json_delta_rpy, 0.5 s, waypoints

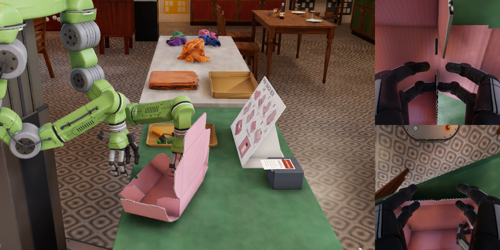R 355 4 80, 13 6 -99, -1 100 6, 72, tips 19 -44 146, 18 44 146, -18 44 147, -18 -44 147. L 528 124 35, 1 0 -100, 1 100 0, 24, tips 18 20 131, 18 -20 131, -18 -8 126, -18 8 126. Base. Camera 999 -1158 797, -31 87 -39, 94 34 1

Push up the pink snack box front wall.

{"right": {"position": {"x": 20.7, "y": 19.0, "z": -40.6}, "rotation": {"roll": 0.6, "pitch": -2.3, "yaw": 0.1}, "thumb": {"thumb_x": 0.0, "thumb_y": -0.1, "thumb_z": 0.0}, "index": {"index_x": 0.0, "index_y": 0.3, "index_z": 0.0}, "middle": {"middle_x": 0.0, "middle_y": 0.6, "middle_z": -0.1}, "ring": {"ring_x": 0.0, "ring_y": 0.2, "ring_z": -0.3}}, "left": {"position": {"x": 0.1, "y": 0.2, "z": -2.9}, "rotation": {"roll": 0.0, "pitch": 0.3, "yaw": -0.1}, "thumb": {"thumb_x": 0.0, "thumb_y": 0.1, "thumb_z": 0.0}, "index": {"index_x": 0.0, "index_y": 0.1, "index_z": 0.1}, "middle": {"middle_x": 0.0, "middle_y": 11.2, "middle_z": -7.3}, "ring": {"ring_x": 0.0, "ring_y": -11.3, "ring_z": -6.6}}}
